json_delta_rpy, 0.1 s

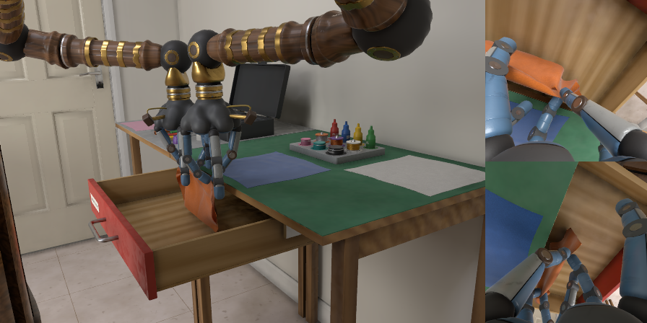R 433 230 850, 0 0 -100, -88 47 0, 0, tips 0 -2 177, 116 0 177, 0 16 177, -116 0 177. L 448 398 835, 0 0 -100, -88 47 0, 0, tips 0 -3 178, 116 0 177, 0 -22 177, -116 0 177. Base. Camera -70 -560 1134, 58 78 -26, 80 -60 -3

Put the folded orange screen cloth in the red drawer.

{"right": {"position": {"x": -6.6, "y": 0.8, "z": -4.5}}, "left": {"position": {"x": -5.2, "y": 0.4, "z": -4.2}}}
